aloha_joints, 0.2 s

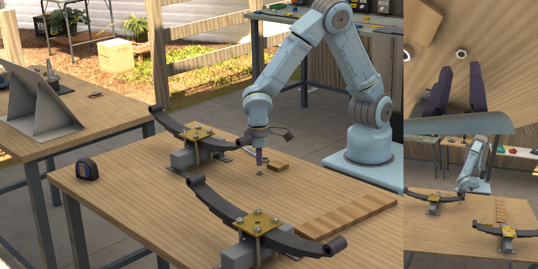R joints -5 26 -23 118 5 44 1, 481 -98 52, 1 0 -100, 67 75 1, 26. Torso joints 475. Camera 1645 1115 824, -57 -73 -37, -77 64 -7
[-0.083, 0.460, -0.399, 2.063, 0.090, 0.772, 0.022, 0.36, 0.475]

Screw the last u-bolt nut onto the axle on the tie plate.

[-0.071, 0.484, -0.386, 2.077, 0.123, 0.728, 0.022, 0.36, 0.475]
